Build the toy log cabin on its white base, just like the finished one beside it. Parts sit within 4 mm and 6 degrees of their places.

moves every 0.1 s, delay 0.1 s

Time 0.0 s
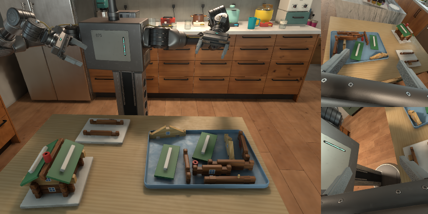C531 R410577499576559527503538408110e308564509 L555576494461548422409492540110e582584596

hold
B500500498
B500500492
B500500482
B500500473
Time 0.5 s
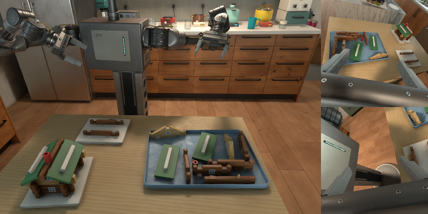C531 R408577499576559525501538408110e306564512 L553576491459548423410491542110e582584592

B500500465
R498500500 L498500499 B500500458
B500500450
B500500442
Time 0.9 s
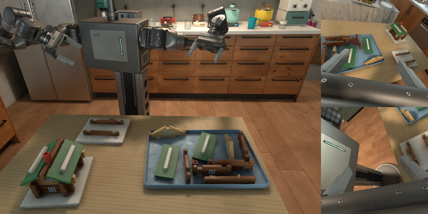C531 R398577503579559516490538408110e298564528 L540576478450548428415491553110e582584575

B500500436
L499499500 B500500431
B500500427
R500500501 B500500423
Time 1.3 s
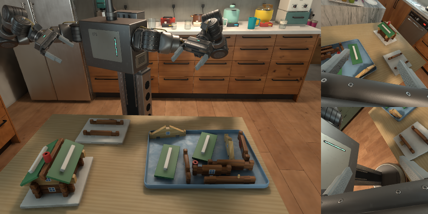C531 R382577513580559500471538412110e289564557 L517576459437548439428492568110e577584546

L500500500 B500500419
B500500415
B500500414
B500500416
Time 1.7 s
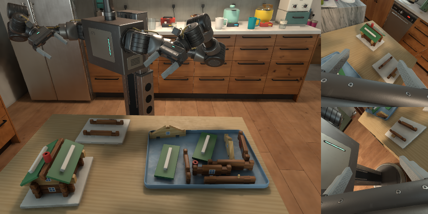C531 R366577528578559480451538422110e287565594 L484576444424548456446491584110e564584513

B500500416
B500500417
B500500418
B500500422
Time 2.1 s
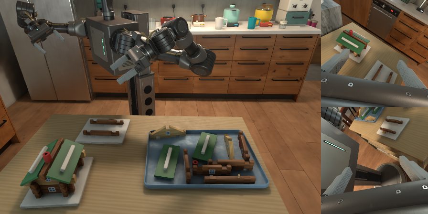C531 R355577547571559462434538436110e293565630 L449576436416548476468491594110e542584484

B500500426
B500500432
B500500438
B500500444
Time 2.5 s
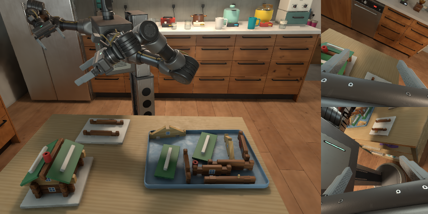C531 R349577564562559448422538451110e305565658 L418576437413548494488492599110e520584465

B500500451
L501500500 B500500458
B500500466
B500500475
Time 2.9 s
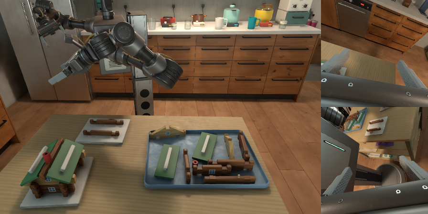C531 R347577576555559441416538461110e316565674 L399576441413548505501492600110e504584456

R500500499 B500500483
R500500498 L502500499 B500500492
B495500491
B483500480
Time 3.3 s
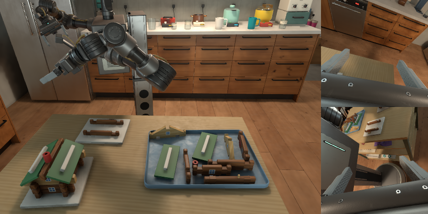C531 R347577579553559439415538464110e319565678 L395576442413549508504491600110e500584454

R502499502 L501499501 B469501462
L503498503 B458502446
B450503436
B446503432
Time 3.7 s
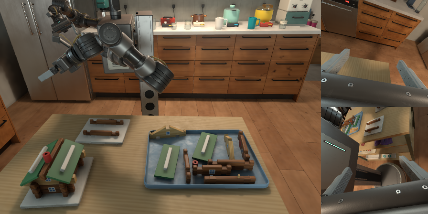C531 R363577594543559432411538476110e350564696 L391576452415548520519492598110e496584448

R500500499 L499500499 B447503432
B451503438
B460502449
L500501500 B472501466
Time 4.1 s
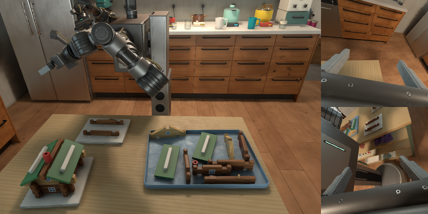C531 R387577609530559425408538493110e392565712 L388576464420548535536492593110e490584441

R496501499 B486501483
R495502498 L497502498 B492500500
B488500518
B476500534
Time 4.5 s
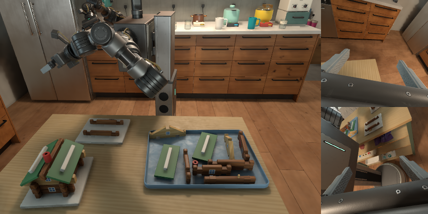C531 R391577609529559425408539494110e399565712 L391577464421549536537491592110e494584440

L507498498 B464499549
R508497498 B455498561
R503498498 B448497571
L502500500 B446497573
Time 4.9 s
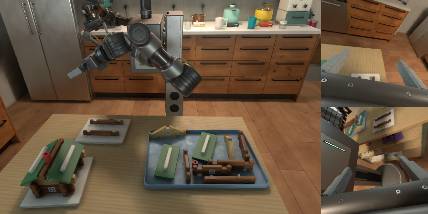C531 R407577592541560431410538479110e397565695 L431576450416548523522491597110e536584443

B446496574
B449497570
R500500501 B453497562
B461498552
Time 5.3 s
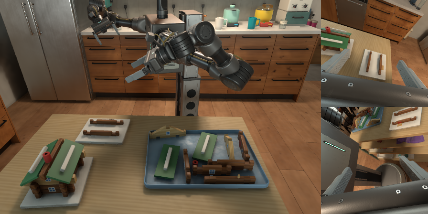C531 R429577576554560441416538462110e398564675 L482576441413548505501491600110e585584456

L497500501 B472499539
R497501501 B483499522
B493499511
R496501502 L495500500 B499500513
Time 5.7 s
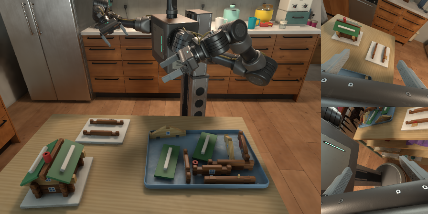C531 R438577571559560445419538455110e399564667 L502576441412548498493492599110e604584464

L497500500 B501499528
R500500499 B501499547
L504500499 B500499560
L504500499 B500499567
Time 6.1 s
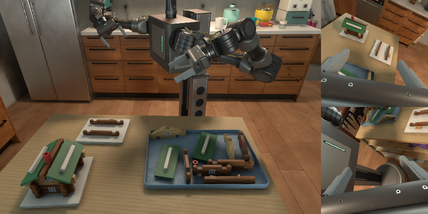C531 R440577561565559453425538446110e391564651 L518576439413549488482492598110e618584474

L502500500 B500500568
B500499563
B500500554
B500500539
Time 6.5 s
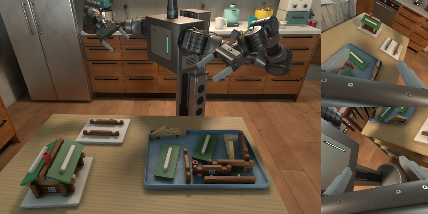C531 R447577545573559465437538433110e381564625 L546576440417548472464491593110e637584493

L499500500 B500499522
hold
R499500502 L497499501
hold
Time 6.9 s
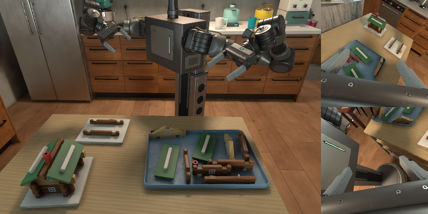C531 R449577542574559468439538430110e380564619 L552576441418548469460491591110e641584497

hold
hold
hold
L500500500
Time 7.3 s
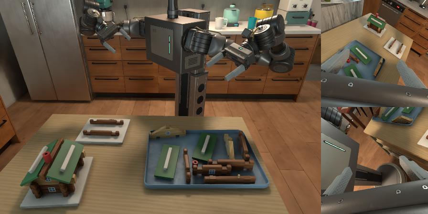C531 R449577542574559468439538430110e380564620 L552576441418548469460491591110e641584497

hold
hold
hold
R491498505500503500500 L500505493501502497460 B500500500
R480496510500507500500 L499512485501504494460
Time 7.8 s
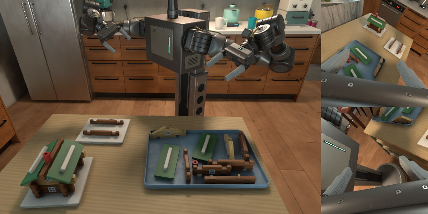C531 R448577543574559467439538431110e380565621 L552577440419549470461492592110e640584496

R466494517500512500500 L497520475502507490460
R457493522500515500500 L495525468502510487460e492463471
R451492525500517500500 L495530462503511485460e487457465
R452492525500517500500 L496532460502511484460e482457462
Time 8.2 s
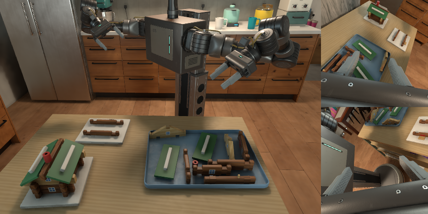C531 R432574550566559454427538443110e380564638 L550586429424562481471494596053e637571486

R461493521500514500500 L497533458502511484467e475462457
R472494514500510500500 L497533458501511484500e470463457
R485497507500505500500 L496536458500510484500e465471456
L495539459499510484500e462484455
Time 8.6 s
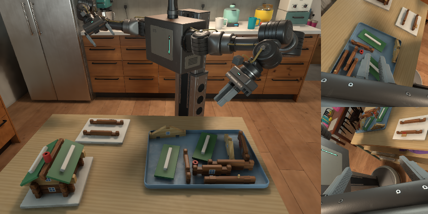C531 R420572557559559445419538455110e382564650 L549599413437577493485496599020e626558469

L494542462499509485500e461490458
L494545466499508487500e462495463
L493548472499507489500e466501469
L492551477498506491500
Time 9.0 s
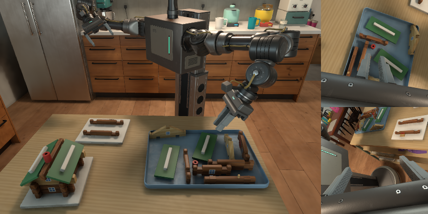C531 R420572557559559445419538455110e382564650 L547616399451587500496498600020e612556454

L491551483498504493500
L491550487499502495500
L493540493
L494529497499500499500
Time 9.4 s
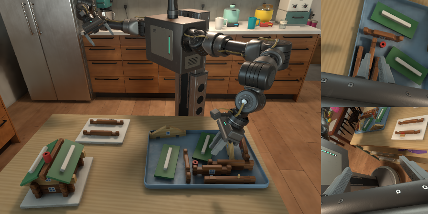C531 R420572556559559445419538455110e382564650 L544635394458591501500499600020e604565447

L497514499
R500500501
L500500500500500500500
hold
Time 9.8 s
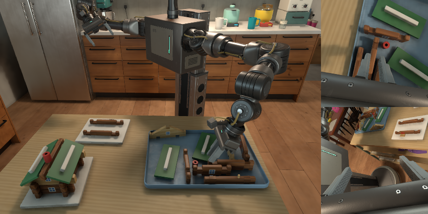C531 R420572557559559445419538455110e382564650 L543639394458591500500500600020e604566446

hold
hold
L498508500
L495517500
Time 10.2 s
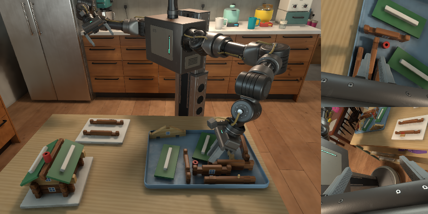C531 R420572557559559445419538455110e382564650 L543640394458591500500500600020e604566446

L493525500
L493526500
L495522500
L496516501
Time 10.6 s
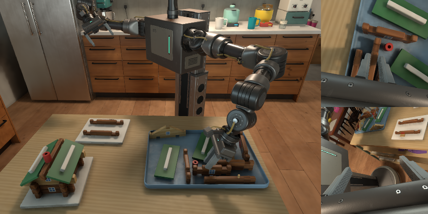C531 R420572556559559445419538455110e382564650 L540649394458591500500500600020e602570445

L498508500
hold
L500500500
L500500501500500500480
hold
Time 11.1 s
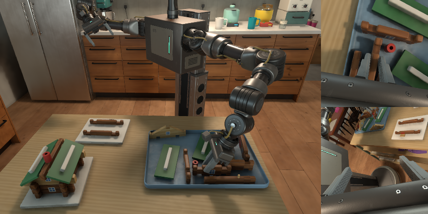C531 R420572557559559445419538455110e382564650 L540652394458591500500500600020e601571444

hold
hold
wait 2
R500499500 L500498500
R500494500e500493500 L500493500e500494500
